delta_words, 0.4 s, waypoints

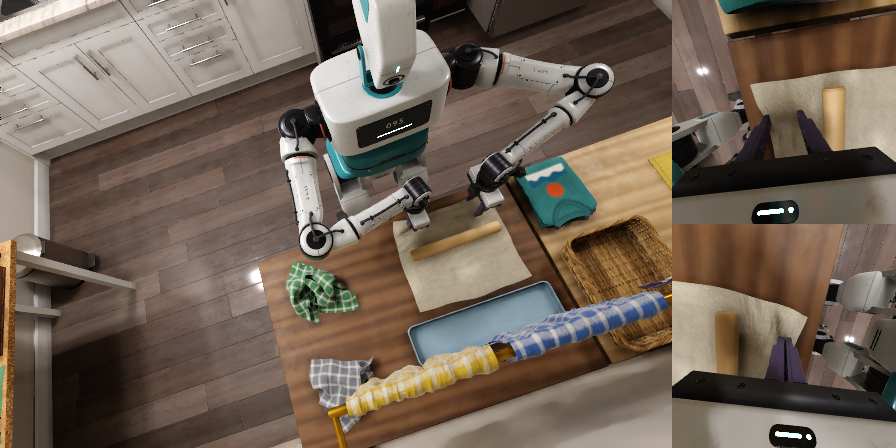R 92 1148 409, 0 100 0, -31 0 95, 2. L 301 1148 464, 0 100 0, 31 0 -95, 50. Base. Camera 1976, -13 93 34, 99 14 0

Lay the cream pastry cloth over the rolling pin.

R right 0 tipaway 0 open 1 L left 1 down 13 away 3 tipaway 0 B500500500
